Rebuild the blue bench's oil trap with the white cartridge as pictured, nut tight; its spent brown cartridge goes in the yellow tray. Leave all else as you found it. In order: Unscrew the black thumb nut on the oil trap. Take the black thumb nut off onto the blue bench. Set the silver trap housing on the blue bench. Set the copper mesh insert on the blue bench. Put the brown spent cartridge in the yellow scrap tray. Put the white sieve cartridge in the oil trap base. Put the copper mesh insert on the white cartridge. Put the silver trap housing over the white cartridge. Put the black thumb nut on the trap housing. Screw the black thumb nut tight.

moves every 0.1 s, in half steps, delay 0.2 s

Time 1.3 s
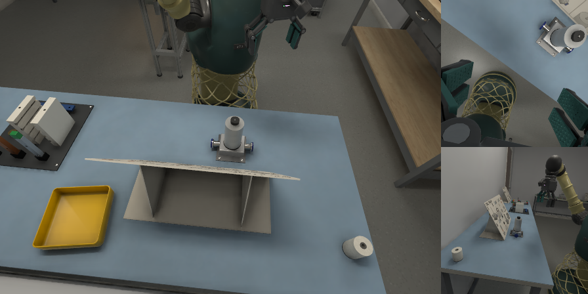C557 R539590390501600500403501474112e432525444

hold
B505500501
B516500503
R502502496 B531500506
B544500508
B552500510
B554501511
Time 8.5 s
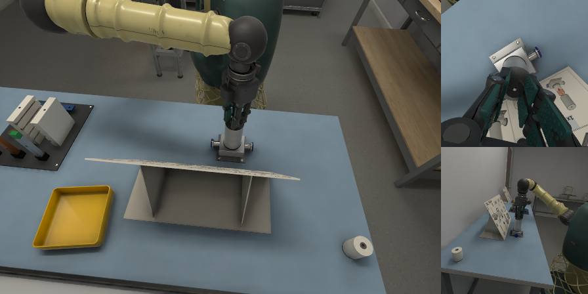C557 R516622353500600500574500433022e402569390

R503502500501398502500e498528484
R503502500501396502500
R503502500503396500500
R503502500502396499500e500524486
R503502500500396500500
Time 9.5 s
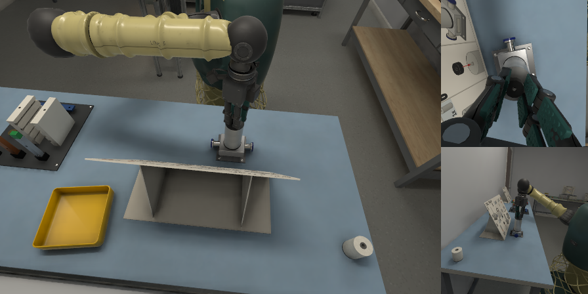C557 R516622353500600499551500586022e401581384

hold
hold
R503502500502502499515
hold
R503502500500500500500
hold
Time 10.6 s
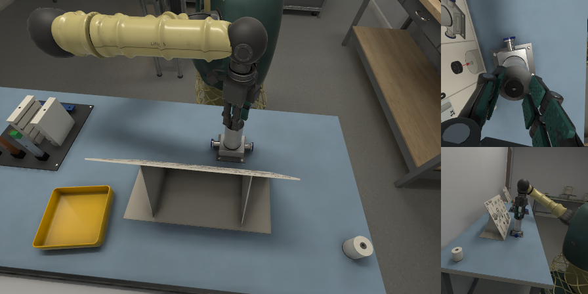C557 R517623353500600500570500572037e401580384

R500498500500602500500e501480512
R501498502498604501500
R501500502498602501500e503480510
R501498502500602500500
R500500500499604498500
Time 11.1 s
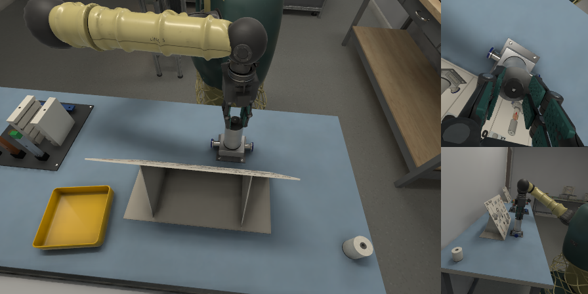C557 R516623353500600500600500495037e402574387

R502500499500604500500e502474513
R501498502500604500500
R502498499498604501500e504476512
R501500502498602501500
R501500502500604500500
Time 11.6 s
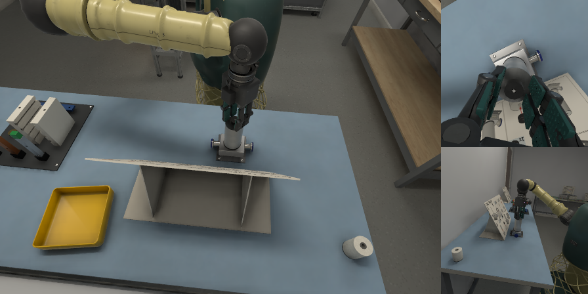C557 R516623353500600500543500410037e403567391

R501498502500606500500e506470518
R500498500498608501500
R500500500498608501500e508466519
R501498502499608498500
R501498502499606498500e511466522
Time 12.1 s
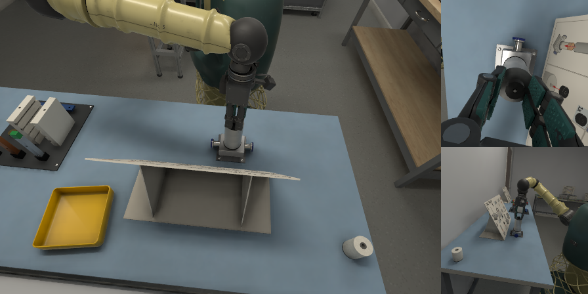C557 R516623353500600500447500415037e405558396

R500498500500608500500
R502500499500608500500e519458526
R502500499498610501500
R501498502500610500500e522454531
R501498502500612500500e523452533
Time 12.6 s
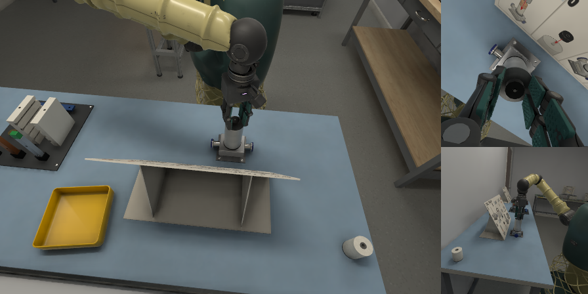C557 R517623353500600500400500491037e409547403

R500500500500612500500e530448535
R501498502498612501500e535444539
R501498502498614501500
R501498502498616501500e549436548
R500498500498618501500
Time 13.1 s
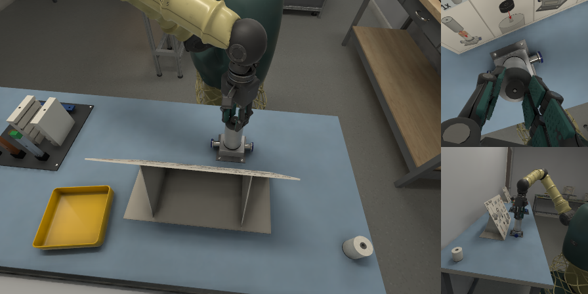C557 R517623353500600500453500588037e418532413

R500500500500616500500e564436552
R501498502499602498500e560446546
R500498500498582501500
R498498501498550501500
R501498502500520500500
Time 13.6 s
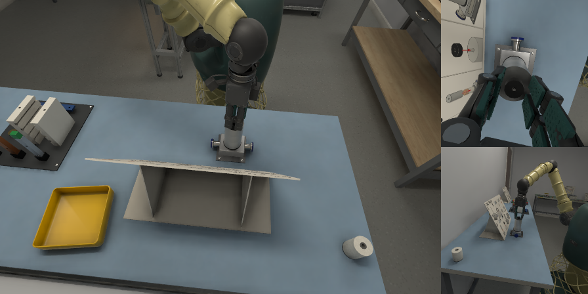C557 R516623353500600500548500588037e435516426

hold
hold
hold
hold
hold
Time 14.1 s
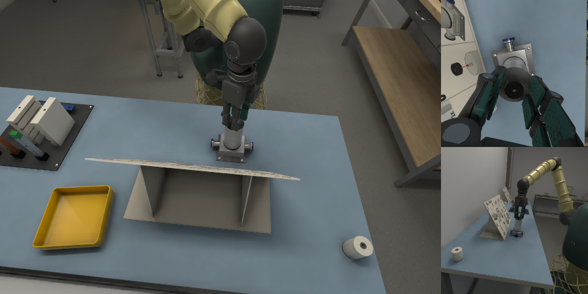C557 R516623353500600500555500583037e437515428

R501502502
hold
hold
hold
R500498500500500500477
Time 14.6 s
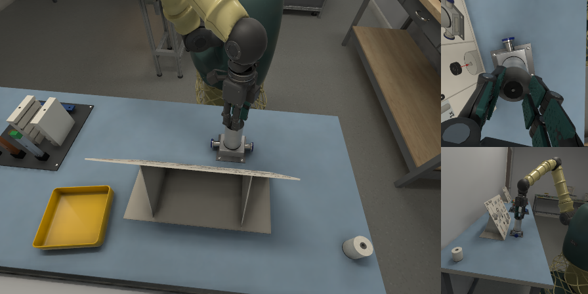C557 R517623354500600500555500583037e437515428

hold
hold
R502500503
R502500503500484500500
R502500503500440500500
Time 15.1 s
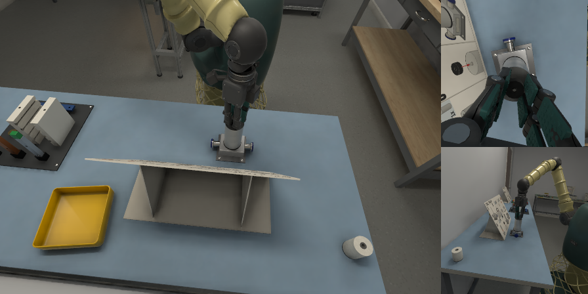C557 R516623353500600500554500584022e437515428

R502500503500400500490e432554453
R502500503502384499500e421568444
R502500503502380499500e428570443
R502500503502380499500e435572443
R502500503503380500500e444572446
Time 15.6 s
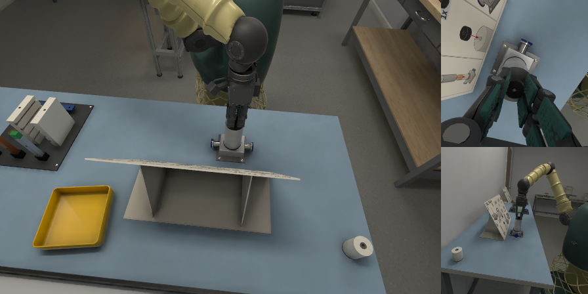C557 R516623353500600499462501593022e422527417

R502500503503382500500
R502500503503384500500e460562455
R502500503503386500500
R501500502503386500500e472556461
R501500502503390500500
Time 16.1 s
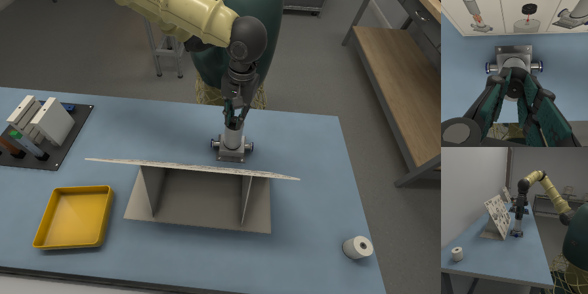C557 R516623353500600499402500520022e410544406

R501500502503390500500e481550467
R501500502503392500500
R501500502503392500500e487544472
R501500502501392502500
R501500502501392502500e491538477
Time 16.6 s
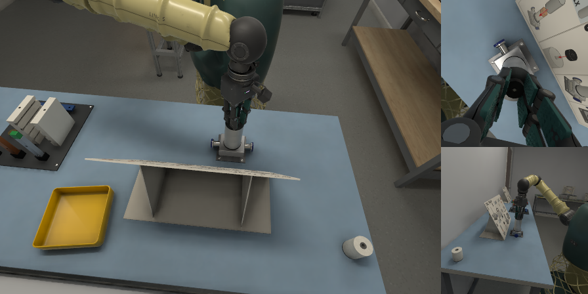C557 R516623353500600499433500426022e405556397

R501500502501392502500
R501500502501392502500e492534479
R501500502501392502500
R501500502503394500500
R501500502503396500500e493532483
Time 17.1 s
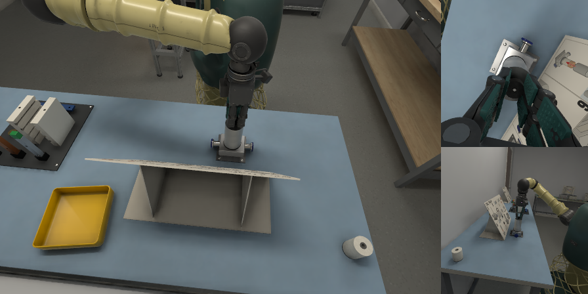C557 R516623353500600499537499407022e403566392

R501500502501396502500
R501500502501396502500
R501500502501398502500e498526484
R501500502501396502500
R501500502501396502500
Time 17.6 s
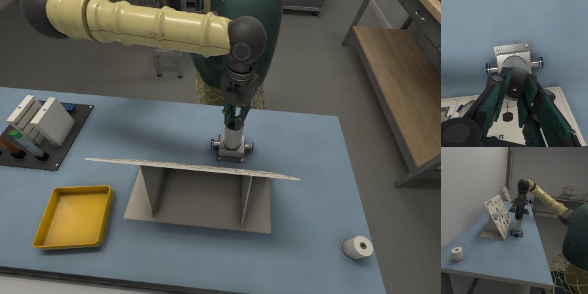C557 R516623353501600499598499479022e401573388

R501500502501396502500e501526484
R501500502501398502500
R501500502501398502500
R501500502501398502500e501522487
R501500502501428502500
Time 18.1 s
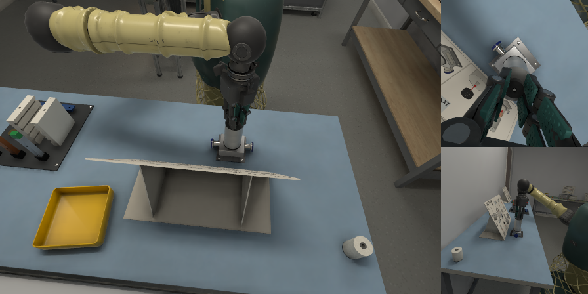C557 R516622353501600499579500562021e401579385

R501500502501470502500
hold
hold
R501500502500500500515
hold
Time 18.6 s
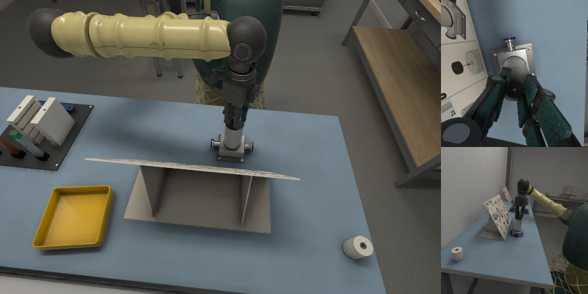C557 R516622353501600500555500584021e401581384

hold
hold
R500500500501508502500
R500500500500530500500
R503500500500556500500
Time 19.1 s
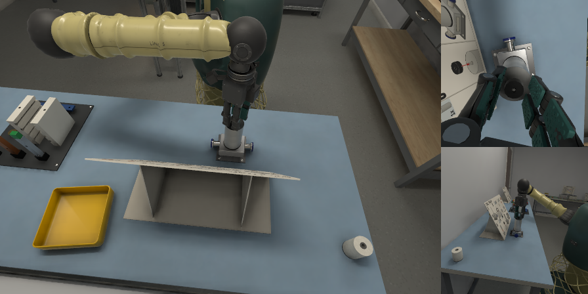C557 R516623353500600500559500581037e401581384

R501500502500580500500e500486507
R501498502498596501500
R500500500500604500500
R501498502500604500500e501478512
R501498502498602501500
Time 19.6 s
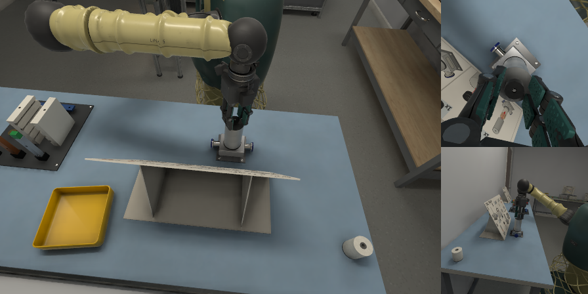C557 R516623353500600500599500512037e401576386

R503498500498602501500e503478510
R503498500499602498500
R500500500499604498500
R498498501500606500500e503474515
R501498502500606500500
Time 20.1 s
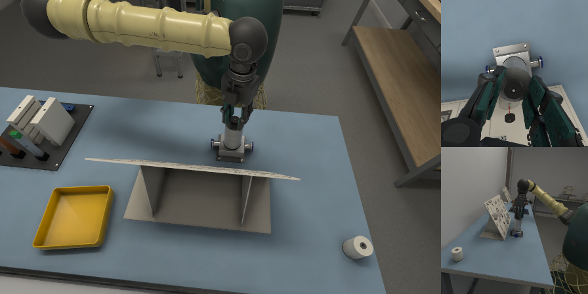C557 R516623353500600500565500424037e402570390

R502500499500606500500e506472515
R501498502498606501500
R501498502498608501500e507468517
R501498502500610500500
R500500500500608500500e508468519
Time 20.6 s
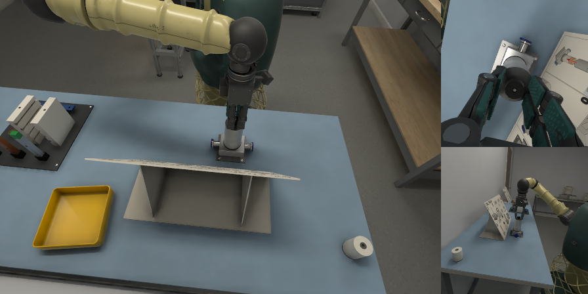C557 R516623354500600500470500405037e404562394

R500500500500606500500
R502500499499606498500e512464523
R503498500498608501500
R501498502498608501500e519456526
R501498502500608500500
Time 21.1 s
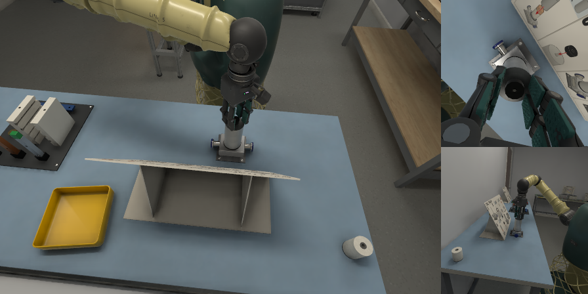C557 R516623353500600500406500466037e407551401

R498500501499610498500e520456532
R500498500498612501500e526452533
R503498500500614500500
R503498500500614500500e539440541
R501498502498614501500e543440543
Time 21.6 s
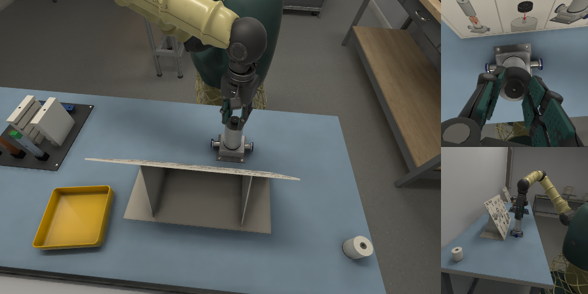C557 R517623353500600500424500564037e414538409

R500498500498618501500
R500498500497618500500e561434555
R501498502497618500500e566438554
R500498503500598500500
R500498500500572500500
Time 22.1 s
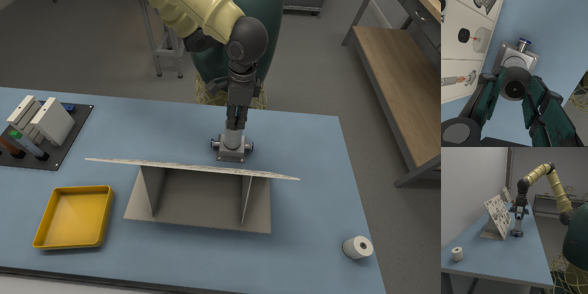C557 R517623353500600500523500597037e429521423

R502498499500542500500
R500500500
R498500501498502501500
R500500500
hold
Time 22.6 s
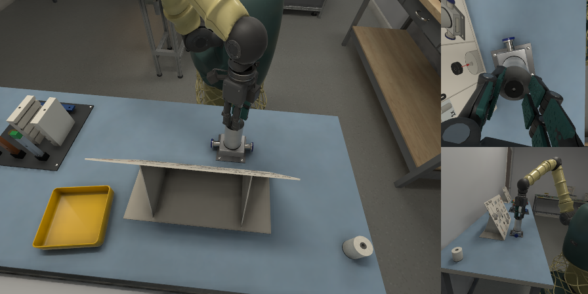C557 R516623353500600500556500583037e438514428

hold
hold
R498500501
R500500500
hold
